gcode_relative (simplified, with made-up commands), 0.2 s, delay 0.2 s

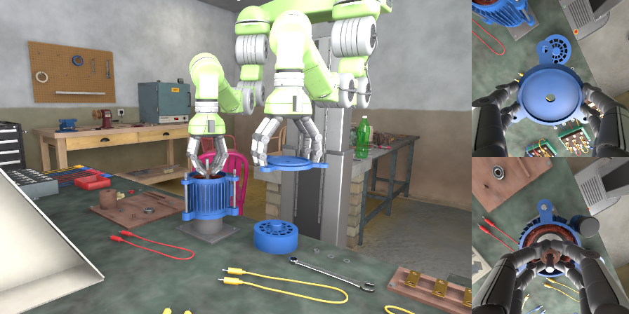R 522 -2 173, 0 0 -100, -87 49 0, 0, tips 20 -5 143, 18 7 144, -18 12 145, -18 -12 146. L 523 239 232, 0 0 -100, -85 53 0, 98, tips 18 57 148, 18 -56 147, -18 -57 147, -18 58 147. Base. Camera 1076 573 356, -75 -64 -18, -65 76 1

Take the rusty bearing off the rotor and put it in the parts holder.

T1 G91 G1 X-0.1 Y-0.3 Z17.3
T2 G91 G1 X0.0 Y0.0 Z0.0 A0.0 B0.0 C0.0 S82.1
T2 M100 (ring) 0.0 0.5 1.0
